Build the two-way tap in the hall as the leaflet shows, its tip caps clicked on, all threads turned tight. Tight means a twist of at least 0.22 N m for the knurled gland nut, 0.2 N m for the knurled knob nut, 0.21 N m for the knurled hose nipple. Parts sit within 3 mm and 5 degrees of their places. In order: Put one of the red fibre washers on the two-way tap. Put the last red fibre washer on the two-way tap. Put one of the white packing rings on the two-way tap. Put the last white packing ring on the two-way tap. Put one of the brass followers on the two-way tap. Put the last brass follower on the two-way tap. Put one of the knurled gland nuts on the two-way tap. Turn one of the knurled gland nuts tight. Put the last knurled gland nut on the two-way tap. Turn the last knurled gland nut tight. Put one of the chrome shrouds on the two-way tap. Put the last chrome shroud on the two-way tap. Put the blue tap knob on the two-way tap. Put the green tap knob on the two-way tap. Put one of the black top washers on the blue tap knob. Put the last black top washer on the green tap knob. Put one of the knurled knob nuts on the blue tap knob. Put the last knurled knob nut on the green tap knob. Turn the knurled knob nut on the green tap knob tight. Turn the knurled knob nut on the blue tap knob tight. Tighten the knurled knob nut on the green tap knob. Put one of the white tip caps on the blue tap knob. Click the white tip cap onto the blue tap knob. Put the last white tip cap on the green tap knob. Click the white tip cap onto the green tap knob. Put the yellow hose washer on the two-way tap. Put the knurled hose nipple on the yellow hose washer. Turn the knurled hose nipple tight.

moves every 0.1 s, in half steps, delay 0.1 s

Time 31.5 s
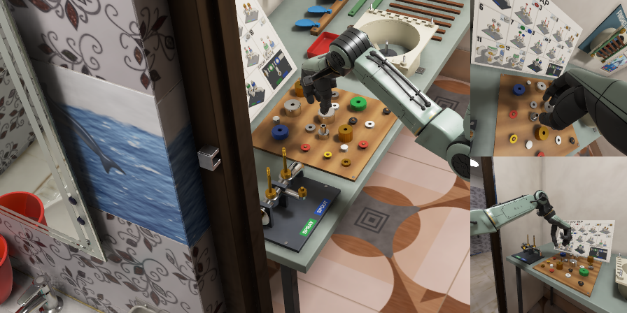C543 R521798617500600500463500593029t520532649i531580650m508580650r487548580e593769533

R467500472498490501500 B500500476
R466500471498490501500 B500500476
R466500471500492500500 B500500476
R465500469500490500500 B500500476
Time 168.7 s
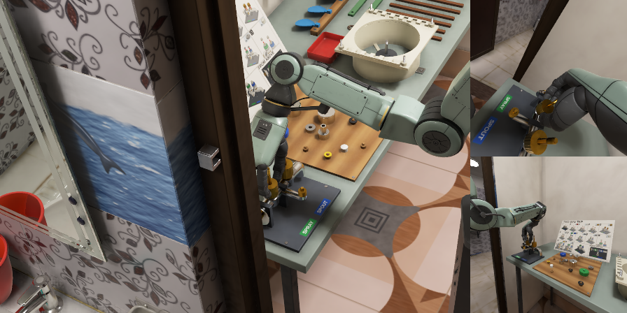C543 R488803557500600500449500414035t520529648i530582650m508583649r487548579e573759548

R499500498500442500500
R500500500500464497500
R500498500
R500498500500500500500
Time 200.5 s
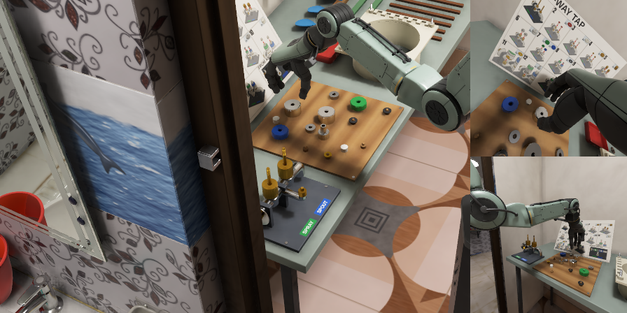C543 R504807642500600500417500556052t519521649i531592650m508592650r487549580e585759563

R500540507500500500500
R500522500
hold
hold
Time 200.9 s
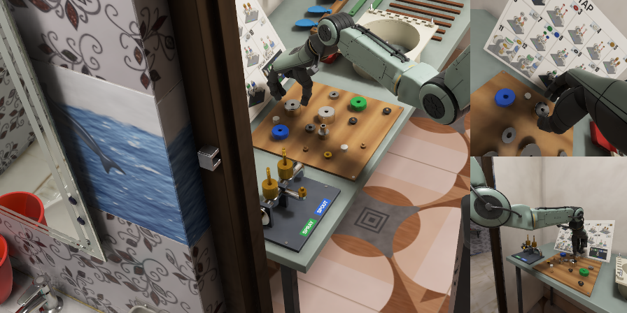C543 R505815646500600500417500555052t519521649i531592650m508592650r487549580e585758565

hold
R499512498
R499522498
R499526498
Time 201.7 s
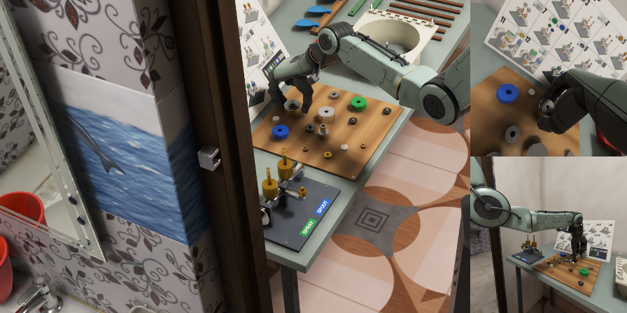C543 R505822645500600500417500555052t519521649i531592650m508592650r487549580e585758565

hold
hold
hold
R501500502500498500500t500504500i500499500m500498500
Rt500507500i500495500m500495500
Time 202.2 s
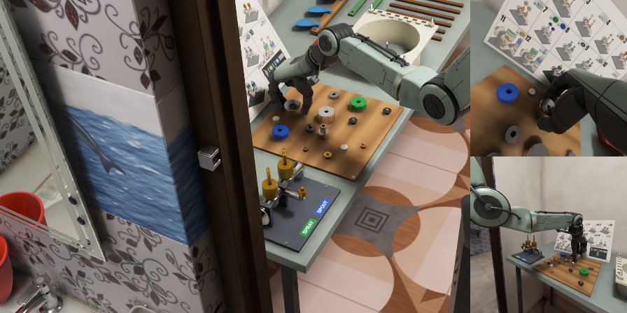C543 R505822645500600500417500555052t519521649i531592650m508591650r487549580e585758565

Rm500495500
Rt500505500i500496500m500495500
Rt500504500i500496500m500495500
Rt500499500i500496500m500499500
Rt500501499i500501500m500499499
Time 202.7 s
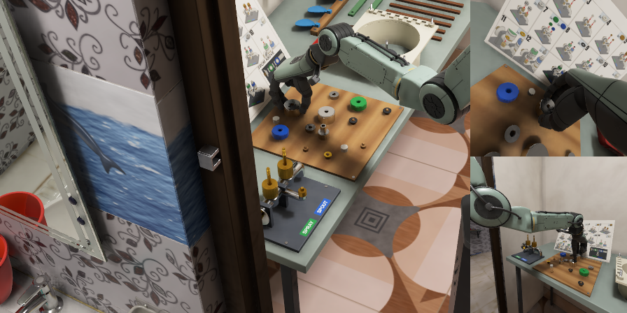C543 R505822646500600500416500554040t519527649i531586650m508586650r487549580e585758565

Rt500507499i500499500m500497499r500500499
Rt501512498i499497500m500495499r500500496
R502498499t501512498i499495499m500494499
R502490499m500494498r500500496
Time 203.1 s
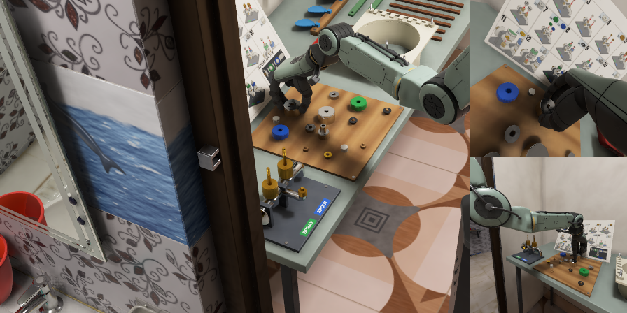C543 R505822646500600500416500554038t520529649i531586650m508585650r487549578e585758565

R500476497t501512498i499493499m500493498r500500497
R498452491r500500497
R498436477t501513497r500501497
R495434446m500493498r500501497
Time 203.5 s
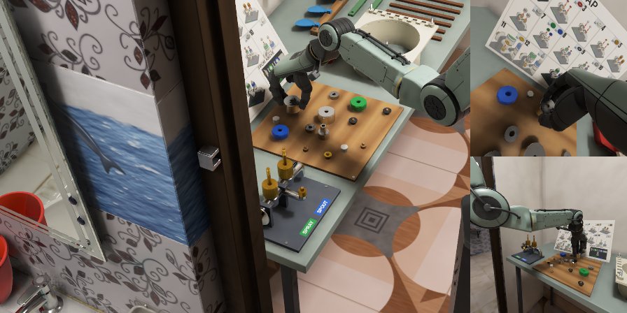C543 R505814644500600500416500555037t520529649i530585650m508585650r487549573e586759563

R491440420
R489448408r500501497
R489452404
R489454401
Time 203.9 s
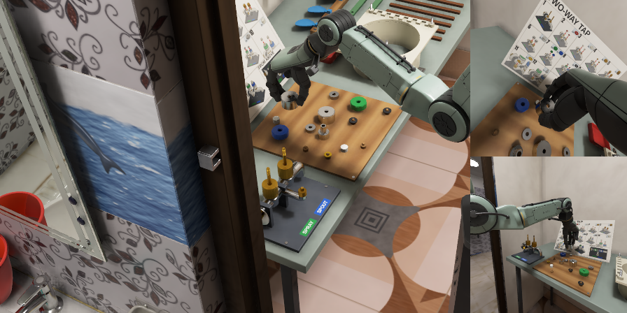C543 R503803629500600501416499555037t520529649i530585650m508585650r487550570e589762555

R490454403t500513497r500501498
R490454403
R489454401
R489456401499498498500
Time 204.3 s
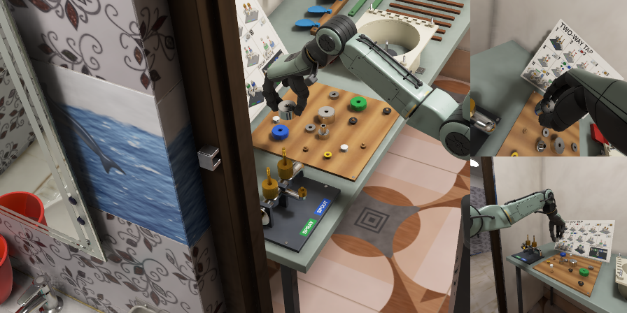C543 R501791605500600501416499555037t519529649i530585650m508585650r487551567e593766543

R488456402
R488460400497498500500
R488470400
R490498413
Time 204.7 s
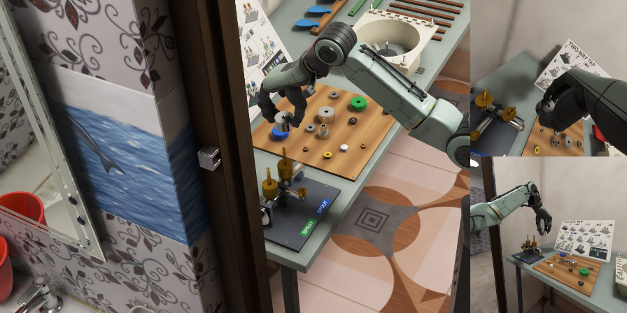C543 R498782583500600501416499554037t519529649i530585650m508585650r487551567e594767537

R493528433
R495540464
R499536488
R502520499
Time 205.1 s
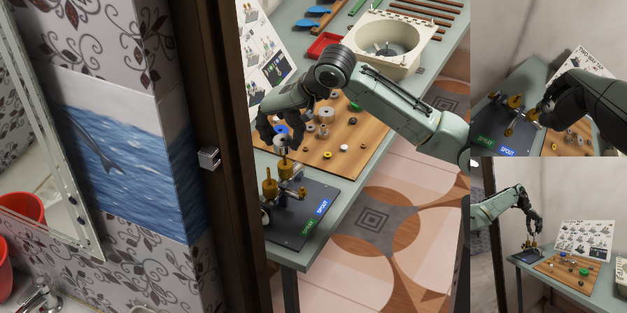C543 R497786571500600500416500554037t519529649i530585650m508585650r487551567e597768533

R500506500
hold
hold
R502502499
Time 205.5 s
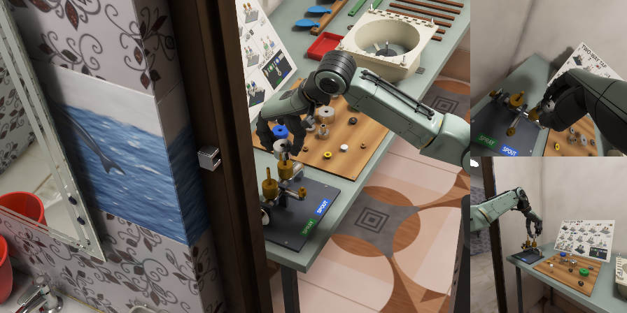C543 R497789571500600500416500554037t519529649i530585650m508585650r487551567e598768533

R503504500
R502506499
R502508499
R500508500
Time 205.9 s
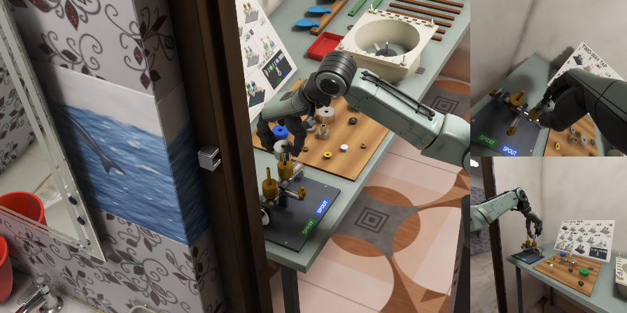C543 R497790571500600500416500554037t519529649i530585650m508585650r487551567e599768533

R500506500
hold
hold
R500500500
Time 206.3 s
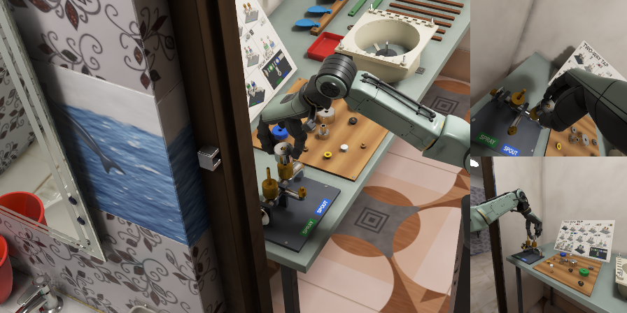C543 R497791571500600500416500554037t519529649i530585650m508585650r487551567e600768532

hold
R500502500
R500510500
R500518500
R500522500
R500522500
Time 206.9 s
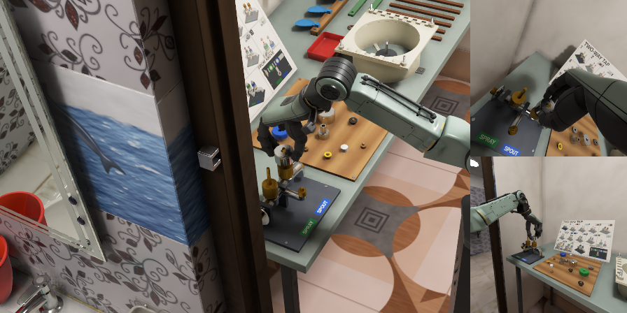C543 R497793571500600500416500554037t519529649i530585650m508585650r487551567e600769532

R501518502
R500514500
hold
hold
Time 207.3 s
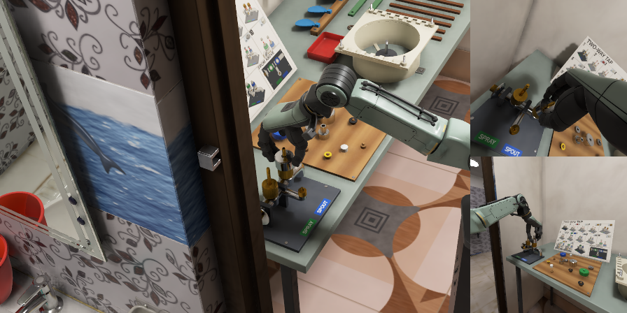C543 R497798571500600500416500554037t519529648i530585650m508585650r487551567e602769532

hold
hold
R501510502
R503522500
R502522499
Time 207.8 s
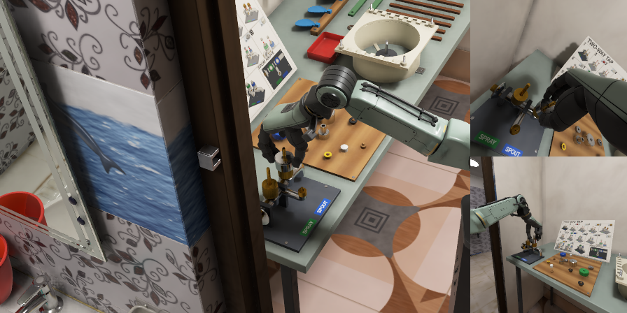C543 R497799571500600500416500554037t519529648i530585650m508585650r487551567e602769531

R500516500
R500508500
hold
hold
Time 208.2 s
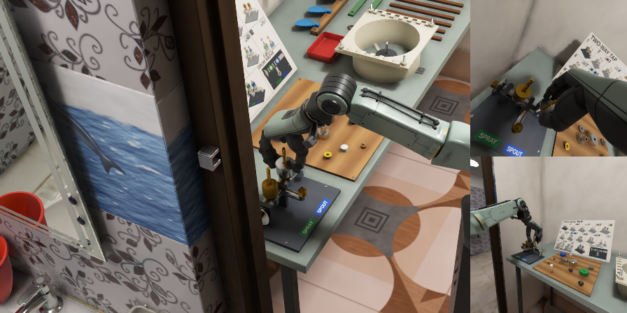C543 R498802571500600500416500554037t519529648i530585650m508585650r487551567e603769531

Rt501506499i500497499m500496499
Rt499500500i500499500m500499500
Rt500499500i500501500m500501500
hold
Rt500499500i500501500m500501500
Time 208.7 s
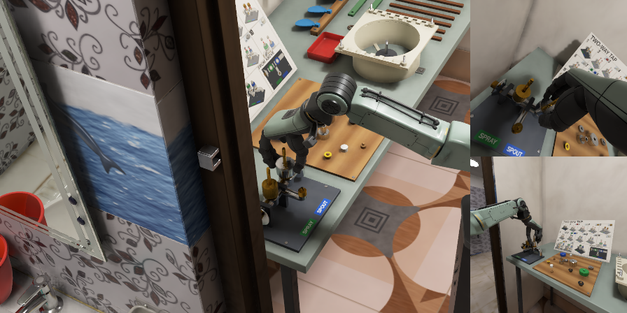C543 R497802571500600500416500554040t519527649i531586650m508586650r487551567e603769531

Ri500502500m500501500
Rt500495500i500505500m500505500r500500501
Rt500494500i500505500m500506500r500498506
Rm500504500r500497508
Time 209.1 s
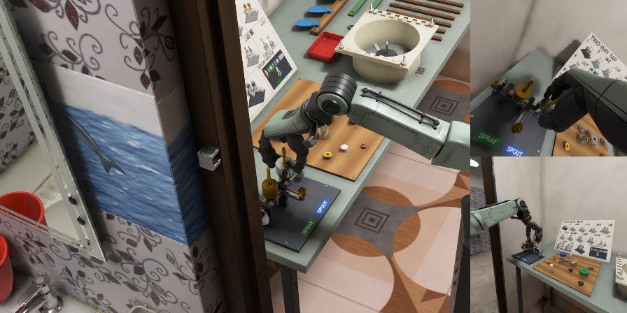C543 R498802571500600500416500554044t519525649i531589650m508588650r487551567e603769531

Rr500497508
Rt501499500r500499506
Rr500500504
R500490500
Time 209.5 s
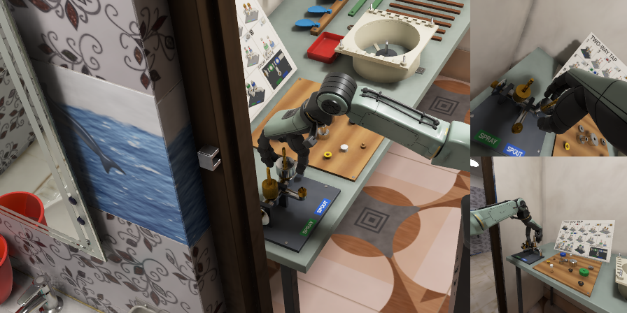C543 R498802571500600500416500554052t519521649i531592650m508592650r487548577e603769531

R500472500r500500502
R501448502r500500501
R502426503
R509428518
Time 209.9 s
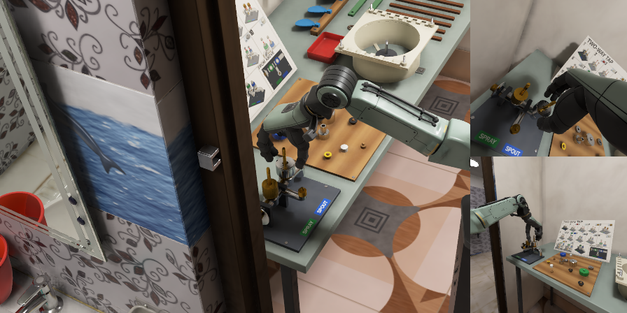C543 R498796571500600500416500554053t520521649i531592650m508592650r487548580e602769532

R520446547
R532474573
R538506589500498500500
R539528593
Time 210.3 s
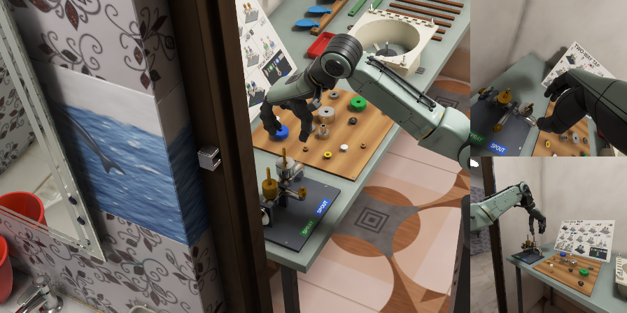C543 R503784583500600500415500553053t520521649i531592650m508592650r487548580e598768536

R541538592
R539538590502500499500
R539538590
R539540590
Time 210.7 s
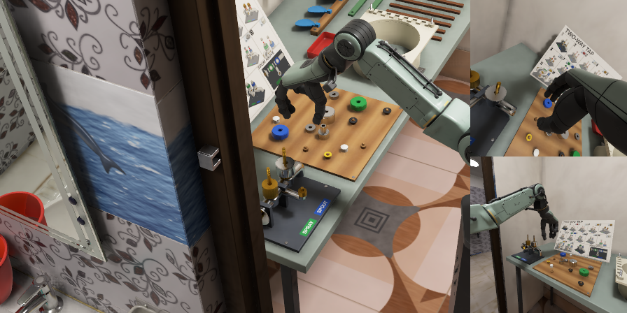C543 R512793604500600500415500552053t520521649i531592650m508592650r487548580e600768541

R539540590500498500500
R539538590
R539538590503500500500
R535544578
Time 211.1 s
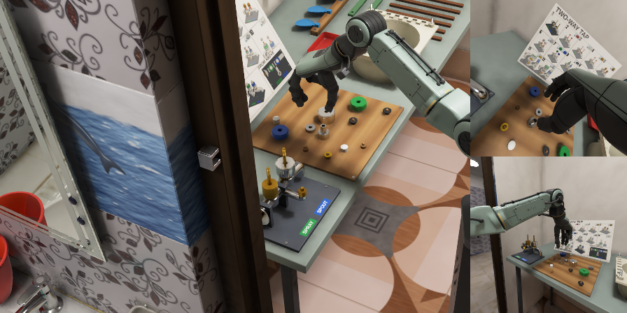C543 R520802624500600499414500551053t520521649i531592650m508592650r487548580e599766548

R526552558
R516552535
R506544515
R502530503
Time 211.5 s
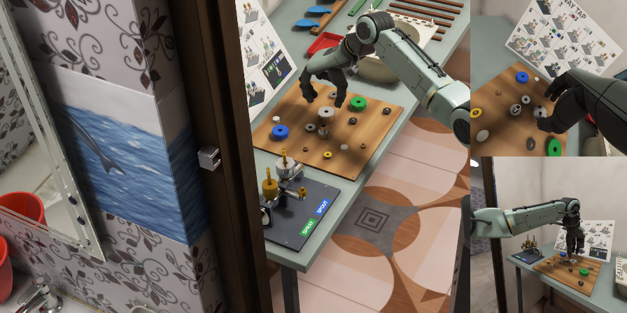C543 R525811635500600499414500551053t520521649i531592650m508592650r487548580e599765552

hold
hold
R499500498
hold
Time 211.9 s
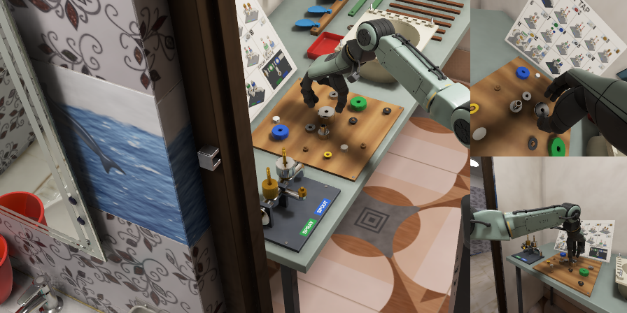C543 R526815636500600500414500552053t520521649i531592650m508592650r487548580e599766552

R500506500
R502518499
R503524498
R502526499
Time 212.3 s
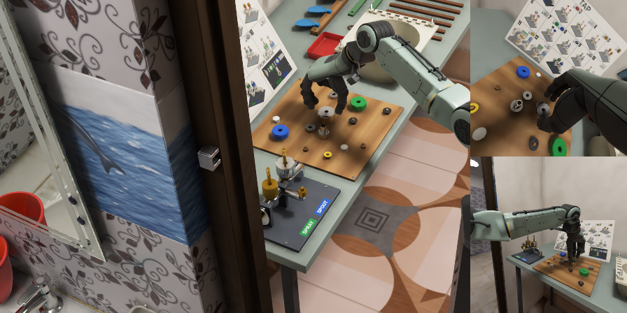C543 R526817636500600500414500552053t520521649i531592650m508592650r487548580e599766551

R500522500
R500516500
R500510500
hold
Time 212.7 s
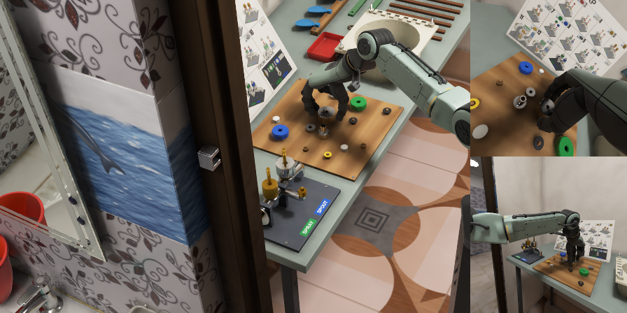C543 R526822636500600500414500552053t520521649i531592650m508592650r487548580e599766551

hold
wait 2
R500500500500498500500t500502500i500497500m500497500
Rt500505500i500494500m500494500
Ri500494500
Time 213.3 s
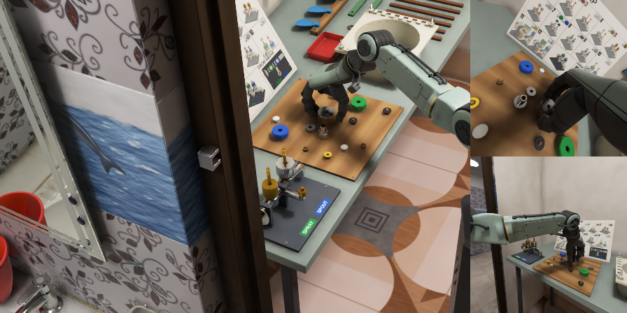C543 R526823636500600500414500551050t520521649i531590650m508590650r487548580e599766551

Rt500504500i500494500m500494500
Rt500504500i500493500m500494500
Rt500504500i500493500m500494500
Rt500501499i500498499m500499499
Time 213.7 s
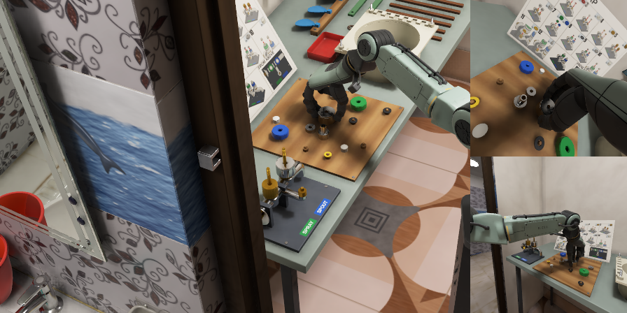C543 R526823636500600500414500551039t520525649i531583651m508583651r487548580e599766551

Rt500506499i499498499m500498499r500500499
Rt501512498i499496499m499496498r500500496
R500498500t501514498i499494499m499494498
R500488500r500500496
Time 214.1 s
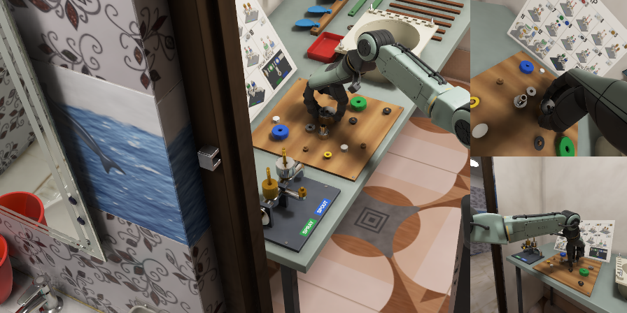C543 R526823636500600500414500551037t520526649i531582650m508583650r487548578e599766551

R500474497t501513497i499492498m500493498r500500497
R496452491r500500497
R489434478r500501497
R478430454
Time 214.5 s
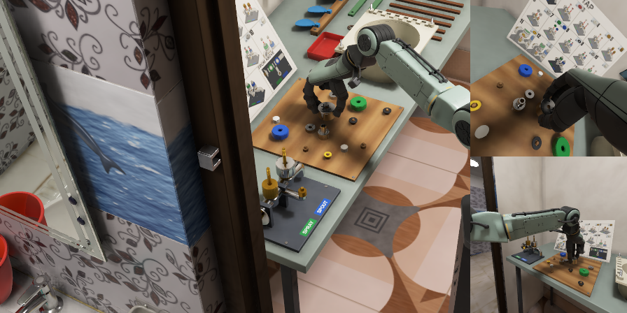C543 R525815634500600500414500551036t520527648i531582650m508582650r487548573e599766550

R466438431r500501497
R459444418499502498500
R459446414r500501497
R457448412
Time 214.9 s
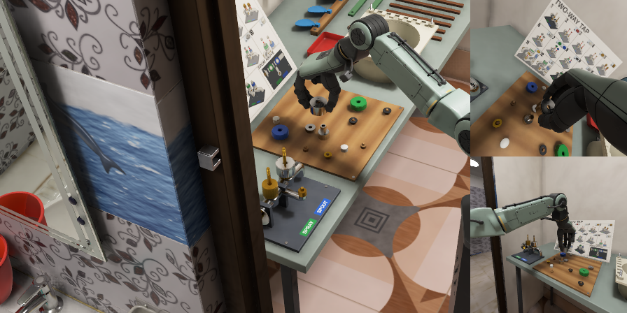C543 R518801619500600501415500552036t520527648i531582650m508582650r487550570e600767543

R459450414498500501500
R457450415t500513497r500502499
R457452412
R456456410
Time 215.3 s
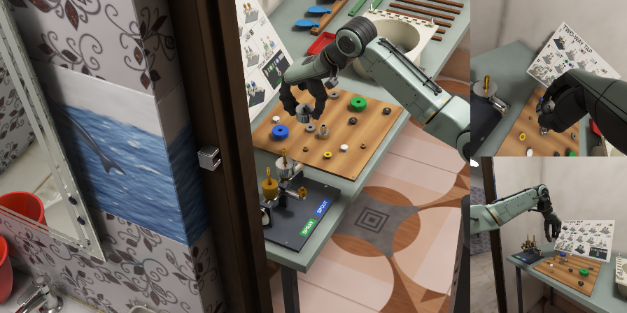C543 R508789599500600501415499552036t520527648i531582650m508582650r487551567e598768539

R455462409500502500500
R454470407
R454478404497500500500
R454488404497500500500
